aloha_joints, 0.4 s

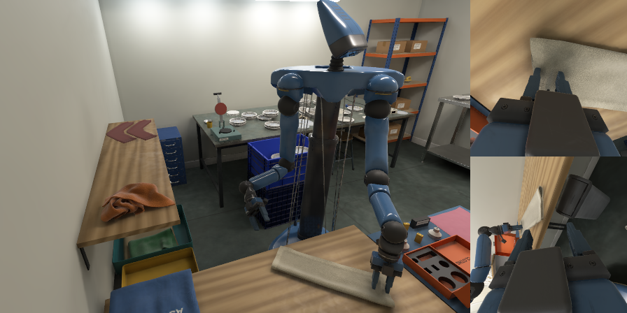R joints 38 -9 100 69 -72 -23, 490 -282 843, 79 51 -35, 2 -58 -81, 71. L joints -1 39 54 2 -80 -8, 707 198 822, 23 -4 -97, -15 -99 0, 33. Torso joints 655. Base. Camera 1462 -144 1676, -87 -23 -44, -25 97 -2
[-0.016, 0.683, 0.935, 0.035, -1.389, -0.141, 0.35, 0.656, -0.163, 1.740, 1.196, -1.256, -0.394, 0.76, 0.655, 0.000, 0.000, 0.000]

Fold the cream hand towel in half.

[-0.022, 0.686, 0.916, 0.033, -1.373, -0.135, 0.25, 0.655, -0.161, 1.739, 1.195, -1.255, -0.393, 0.76, 0.655, 0.000, 0.000, 0.000]
